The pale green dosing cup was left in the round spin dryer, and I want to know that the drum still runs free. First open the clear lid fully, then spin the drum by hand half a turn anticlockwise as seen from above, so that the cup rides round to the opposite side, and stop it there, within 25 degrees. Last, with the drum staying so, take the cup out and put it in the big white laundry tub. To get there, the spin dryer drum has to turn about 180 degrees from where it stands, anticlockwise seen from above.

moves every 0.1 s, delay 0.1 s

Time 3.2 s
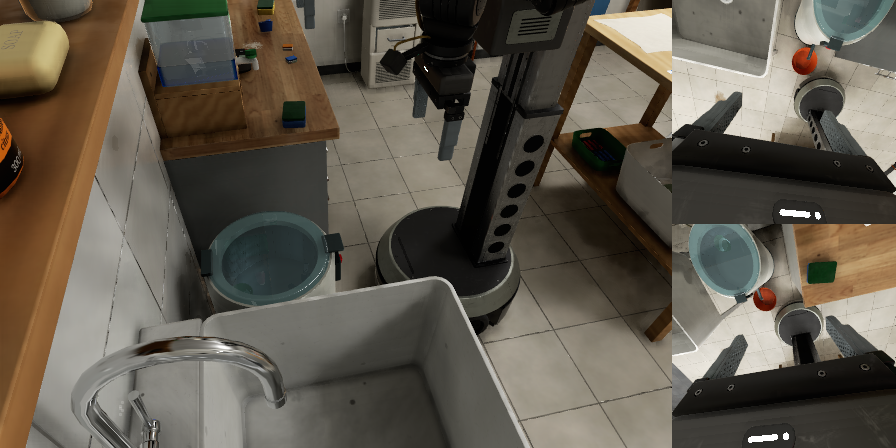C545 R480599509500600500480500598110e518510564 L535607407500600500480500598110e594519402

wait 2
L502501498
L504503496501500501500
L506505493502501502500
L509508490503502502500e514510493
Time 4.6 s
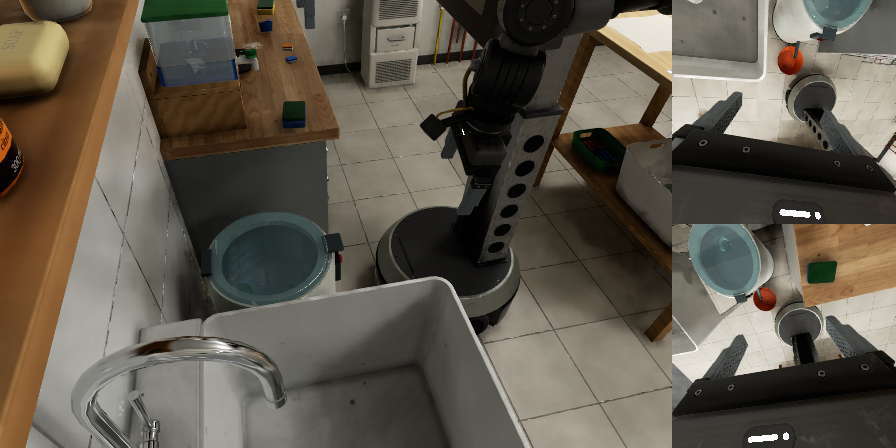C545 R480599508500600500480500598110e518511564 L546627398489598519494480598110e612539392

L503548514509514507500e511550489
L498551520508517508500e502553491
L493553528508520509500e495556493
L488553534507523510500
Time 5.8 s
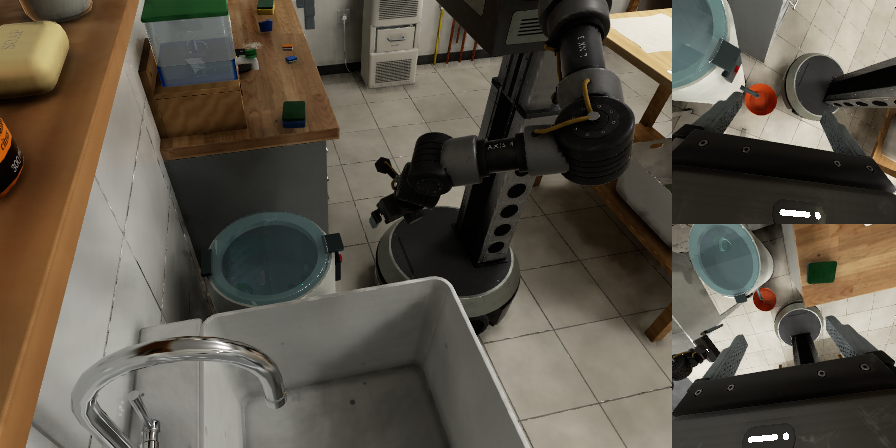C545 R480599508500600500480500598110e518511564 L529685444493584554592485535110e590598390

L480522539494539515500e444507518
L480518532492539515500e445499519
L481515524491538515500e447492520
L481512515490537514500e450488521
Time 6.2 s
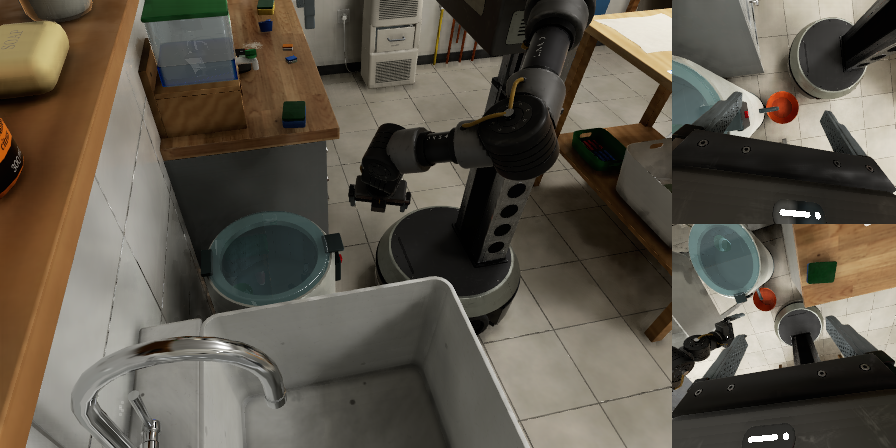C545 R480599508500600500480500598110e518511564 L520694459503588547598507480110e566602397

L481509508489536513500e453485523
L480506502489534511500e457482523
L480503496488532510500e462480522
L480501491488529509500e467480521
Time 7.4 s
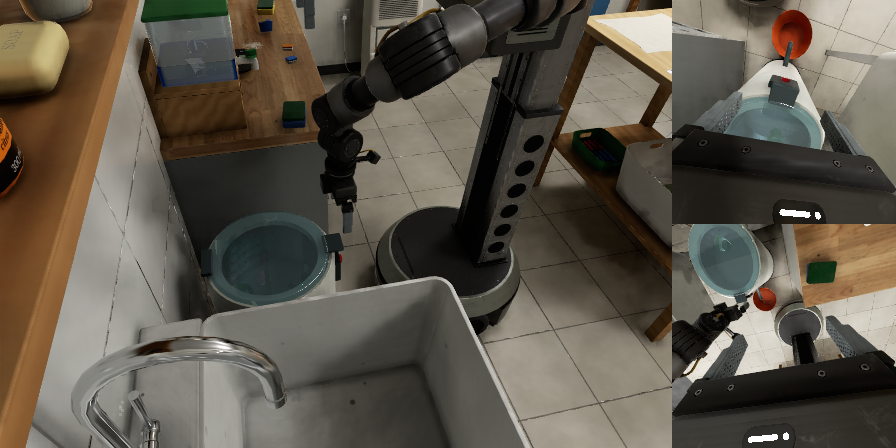C545 R480599509500600500480500598110e518511564 L498695452500600501522501403110e529581420

hold
hold
L498515499500500500486e501517501
L496530497500500500474e504536502
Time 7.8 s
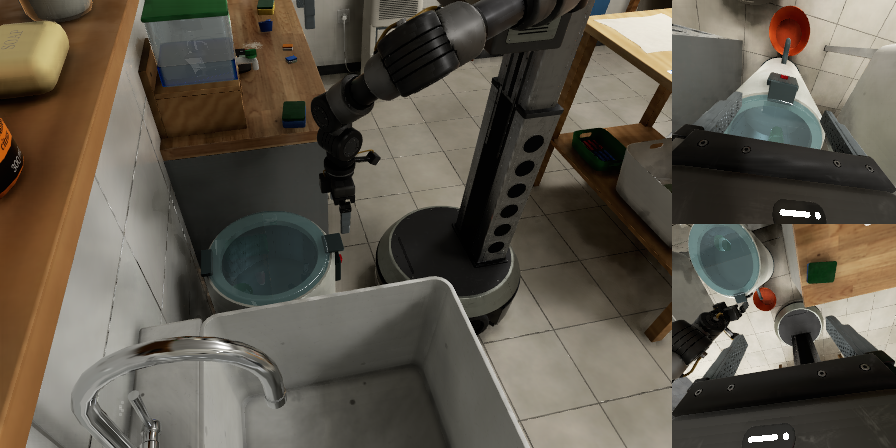C545 R480599509500600500480500598110e518510564 L498695451500600500520500402110e528580421

L497542496e506545504
L497544496500500500484e504541509
L498540498e503535511
L499531499e503528510
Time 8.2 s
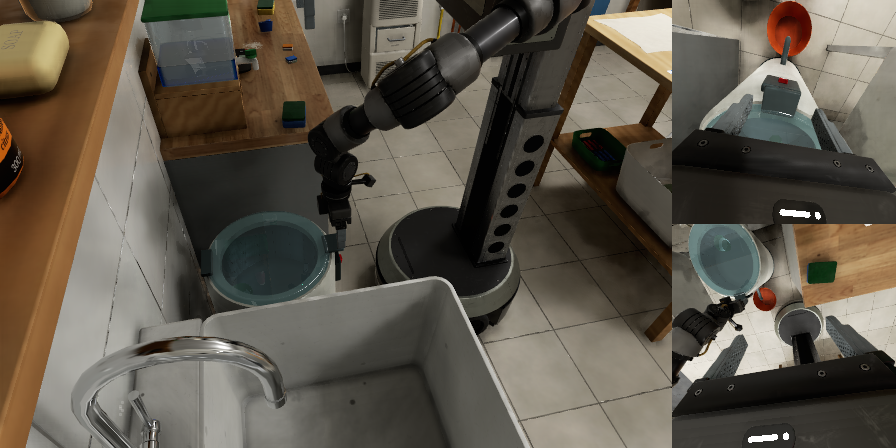C545 R480599508500600500480500598110e518511564 L496712450501600500520500402083e530596423

L500521500e504520506
L500514501e503515504
L500508500
L500504500
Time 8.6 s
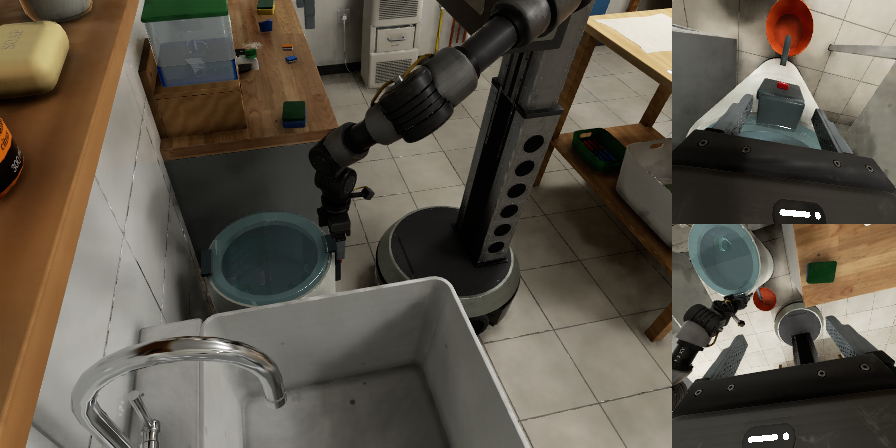C545 R480599509500600500480500598110e518510564 L496721450500600500520500402083e531605427

hold
hold
L500500500500500500473
L500500500
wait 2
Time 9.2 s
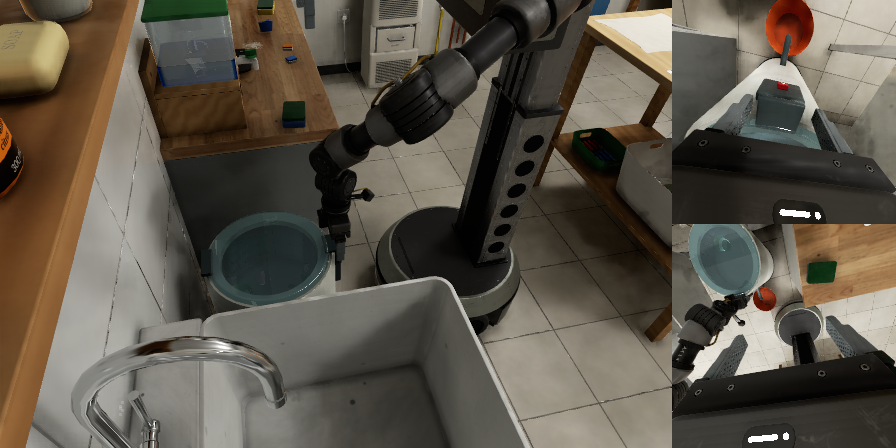C545 R480599509500600500480500598110e518511564 L496721450500600500520500402082e531606427

hold
L501500496
hold
hold
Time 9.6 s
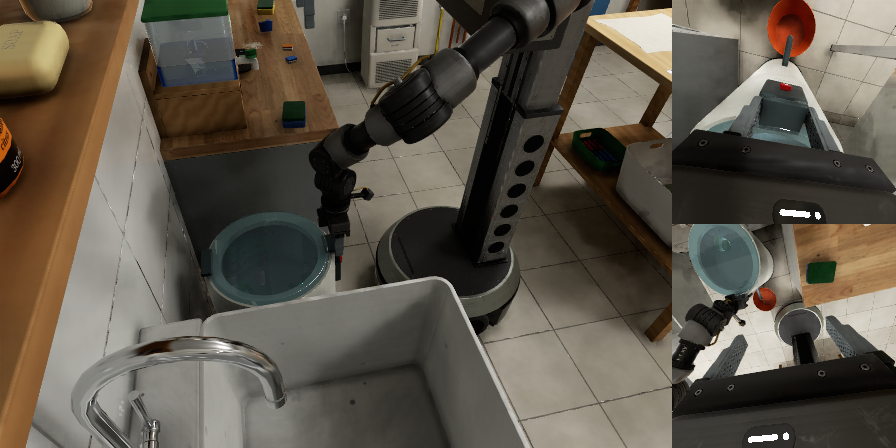C545 R480599509500600500480500598110e518511564 L496721451500600501520501402060e531606427

L500492498
R500500500 L499483499499500501500
L497470499498500502500
L495459499499500503500
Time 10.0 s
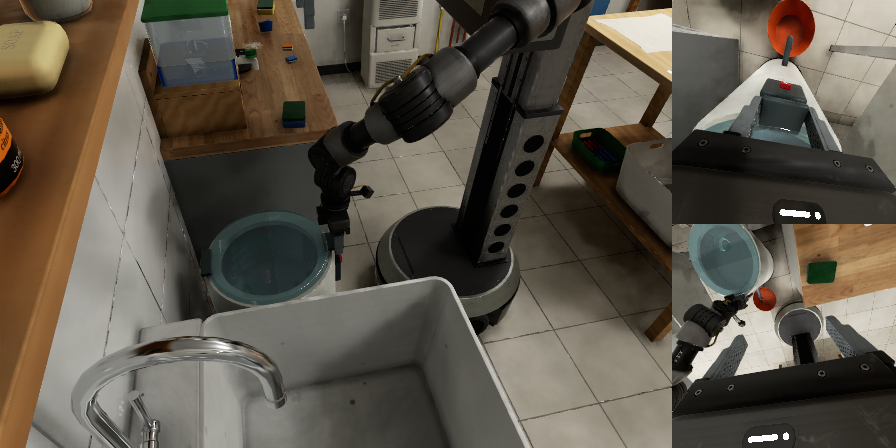C545 R480599509500600500480500598110e518511564 L496718451500600501520500402060e531604426

L490448498500500503500
L485442496499500504500
L479439495499500506500
L475439494498500507500
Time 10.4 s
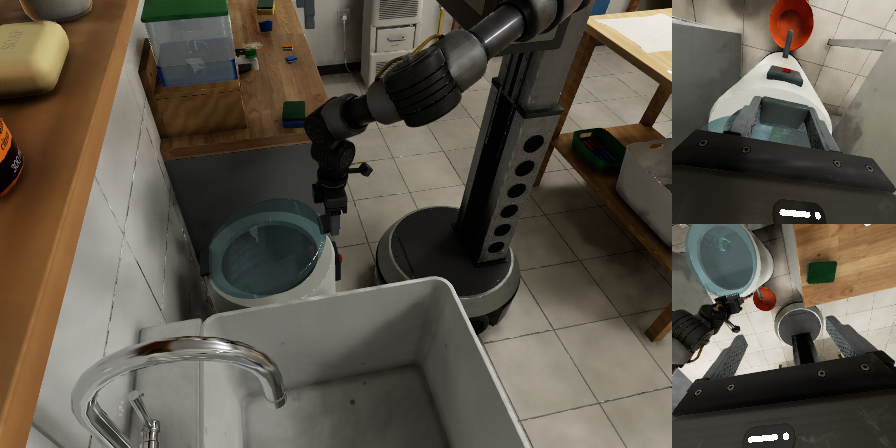C545 R480599509500600500480500598110e518511564 L492699450497600499520500402060e531591420

L470441493498500508500e501461493
L465444492499500509500e500464496
L460447491498500510500e499467499
L456450490497500511500
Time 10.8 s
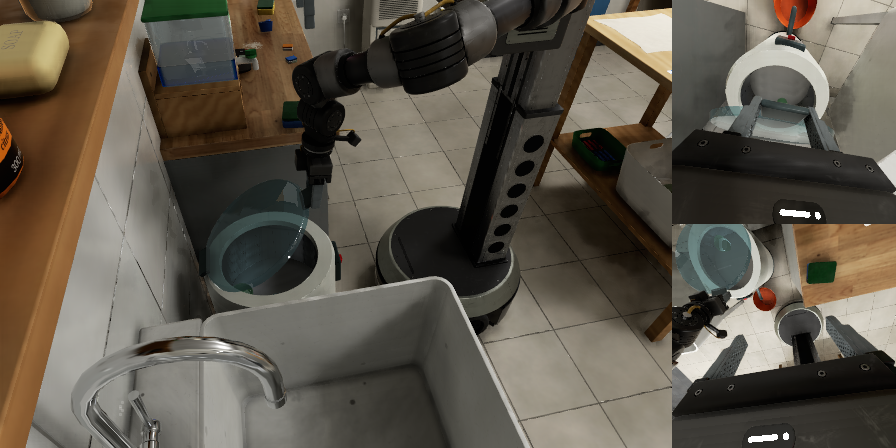C545 R480599509500600500480500598110e518511564 L481674448487599498520500402060e531575417

L452453490498500512500
L449457489497500513506
L445461488497500514500
L442465487496500515500
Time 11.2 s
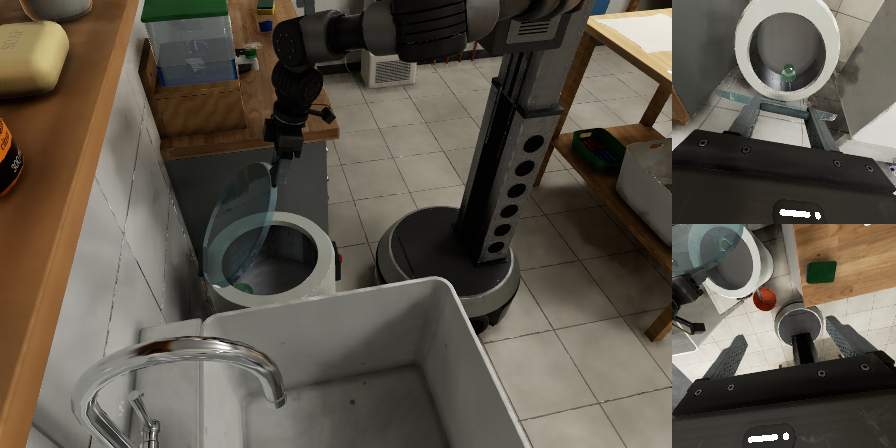C545 R480599509500600500480500598110e518510564 L462655444472596495521500402060e530565419

L438470486497500516500
L438475486496501517500
L436481486496500518500e486504519
L435486486496500519500
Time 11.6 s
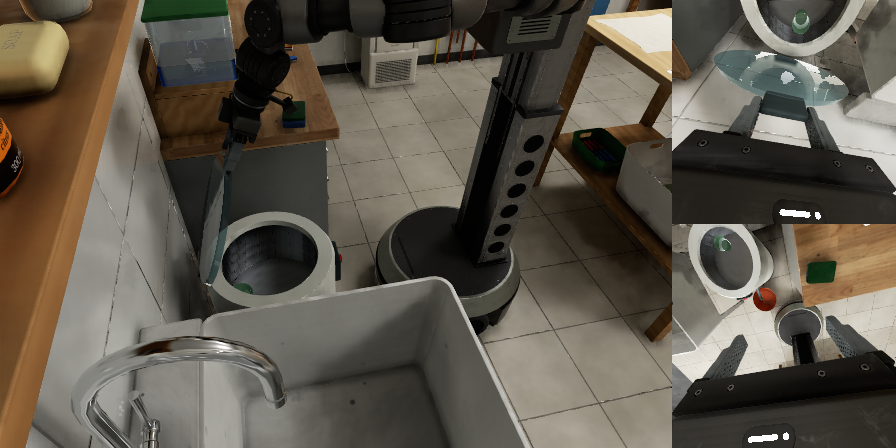C545 R480599509500600500480500598110e518510564 L437642439454588491520500402060e525563425

L438492486496500518500
L444497487497500518500
L455501490497499515500
L464503492497500512500
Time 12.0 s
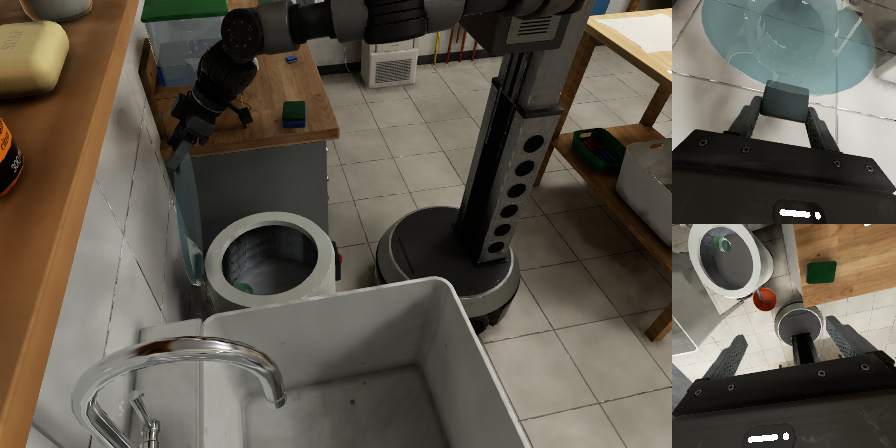C545 R480599509500600500480500598110e518510564 L412636434434574486520500402060e518569436

L474504494498500509500
L481504495499500507500
L488504497499500505500
L491503497499500503523
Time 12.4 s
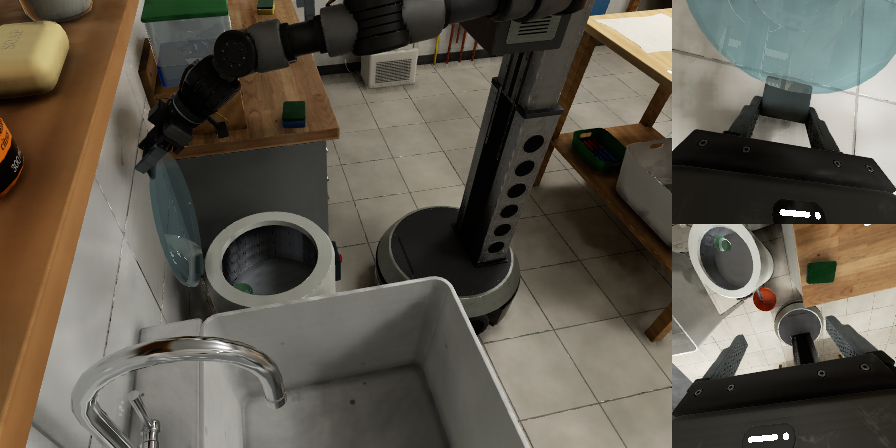C545 R480599509500600500480500598110e518510564 L401637431425564485520500402060e514577446

hold
R496502499 L492504497
hold
hold
